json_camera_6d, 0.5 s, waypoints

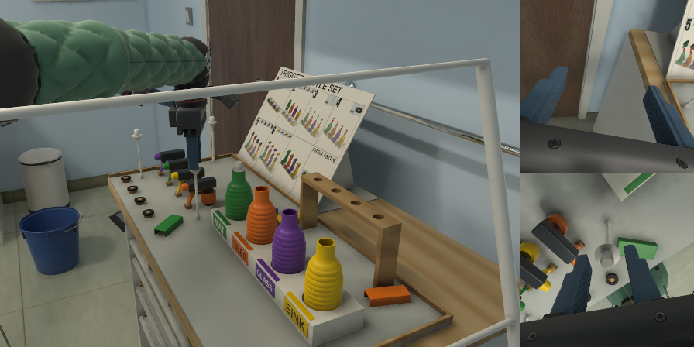R -138 -28 991, 0 93 38, 1 38 -93, 34. L -279 -227 1473, 89 29 36, 24 37 -90, 78. Base. Camera 498, 0 -93 -38
{"right": {"position": [-0.138, -0.028, 0.991], "rotation": [1.000, -0.006, 0.007, 0.009, 0.377, -0.926], "gripper": 0.034}, "left": {"position": [-0.279, -0.227, 1.473], "rotation": [0.393, -0.883, -0.256, 0.239, 0.367, -0.899], "gripper": 0.078}, "base": [0.000, 0.000, 0.000]}

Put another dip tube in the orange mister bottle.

{"right": {"position": [-0.138, -0.024, 0.993], "rotation": [1.000, -0.009, 0.012, 0.015, 0.377, -0.926], "gripper": 0.000}, "left": {"position": [-0.279, -0.227, 1.473], "rotation": [0.391, -0.883, -0.258, 0.239, 0.368, -0.899], "gripper": 0.078}, "base": [0.000, 0.000, 0.000]}
